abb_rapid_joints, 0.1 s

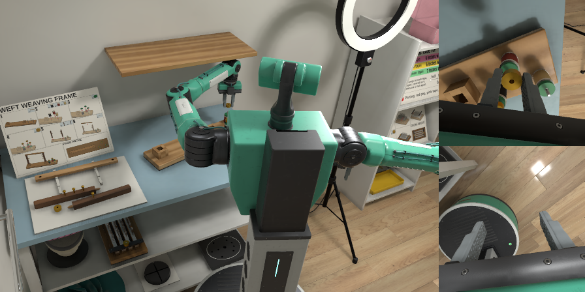R joints 0 80 -24 137 -115 81 -120, 336 -373 6, 0 0 -100, -16 -99 0, 76. L joints 83 13 -78 58 78 -95 47, 747 82 132, 0 0 -100, 7 -100 0, 27. Torso joints 576. Base. Camera -1032 308 1151, 81 -9 -58, -7 -100 5
T_ROB_R: MoveAbsJ [-0.1,80.2,-24.0,136.9,-114.9,81.1,-119.6], vmax, fine, tool0;
T_ROB_R: g_MoveTo 75.9;
T_ROB_L: MoveAbsJ [82.9,13.3,-77.5,57.9,78.4,-95.0,47.5], vmax, fine, tool0;
T_ROB_L: g_MoveTo 27.0;
Set_torso [576.4];
Set_base [0.0,0.0,0.0];

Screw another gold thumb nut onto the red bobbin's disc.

T_ROB_L: MoveAbsJ [82.8,13.6,-77.5,58.3,78.4,-95.1,47.6], vmax, fine, tool0;
T_ROB_L: g_MoveTo 0.2;
